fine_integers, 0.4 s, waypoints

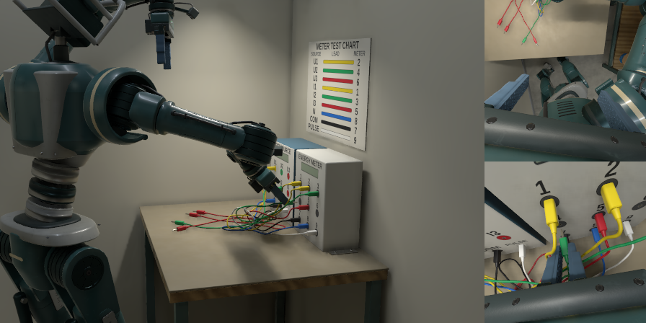R 530 -343 107, 55 -38 -75, -57 -82 -1, 11. L 257 -132 507, -8 -12 -99, -76 -63 14, 110. Base. Camera -770 -1243 520, 76 62 -19, 63 -77 1
52963,-34318,10736,26293,-8371,10044,1081,25656,-13172,50688,27165,-12665,-255,11000,0,0,0

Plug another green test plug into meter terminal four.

53803,-34808,10770,26198,-8540,10009,0,25657,-13173,50686,27165,-12665,-256,11000,15,-7,1
